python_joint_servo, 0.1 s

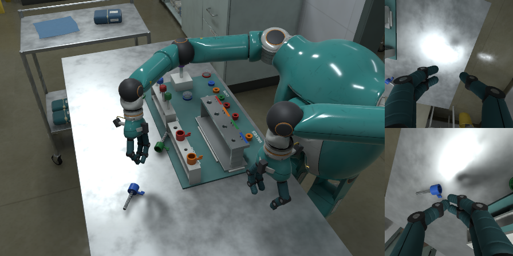R joints 83 57 -59 72 -87 80 2, 610 -231 96, 13 25 -96, -86 -45 -24, 0, tips 0 -7 145, 12 6 147, -12 4 147. L joints 132 67 -105 97 -60 82 136, 480 194 253, 3 -1 -100, 6 100 -1, 40, tips 0 29 146, 12 -28 147, -12 -28 147. Torso joints 465. Base. Camera 942 547 945, -43 -62 -65, -82 57 0
right.servo_j([1.452, 0.993, -1.026, 1.250, -1.517, 1.392, 0.041])
right.gripper.move(0.000)
right.move_thumb(0.000, -0.007, 0.145)
right.move_index(0.012, 0.006, 0.147)
right.move_middle(-0.012, 0.004, 0.147)
left.servo_j([2.311, 1.165, -1.829, 1.685, -1.045, 1.433, 2.377])
left.gripper.move(0.040)
left.move_thumb(0.000, 0.029, 0.146)
left.move_index(0.012, -0.028, 0.147)
left.move_middle(-0.012, -0.028, 0.147)
torso.move(0.465)
base.move(0.000, 0.000, 0.000)

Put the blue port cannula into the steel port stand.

right.servo_j([1.448, 0.994, -1.023, 1.249, -1.515, 1.386, 0.038])
right.move_thumb(0.000, 0.005, 0.140)
right.move_index(0.012, -0.004, 0.142)
right.move_middle(-0.012, -0.006, 0.142)
left.servo_j([2.310, 1.165, -1.829, 1.684, -1.045, 1.433, 2.376])
